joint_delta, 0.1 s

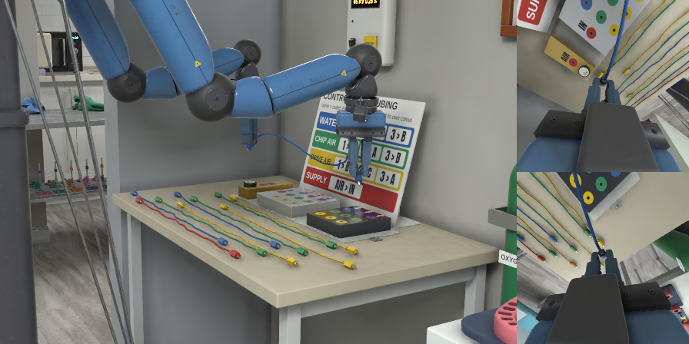R joints 13 20 88 2 -107 -74, 546 -318 174, 2 3 -100, 88 -47 0, 14. L joints -7 19 90 2 -107 -54, 546 151 173, 2 -4 -100, -88 -47 0, 14. Torso joints 777. Base. Camera -380 -1514 466, 49 85 -20, 87 -50 1

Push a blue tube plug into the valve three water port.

R502505503523503590487 L489504505515515605486 B500500500
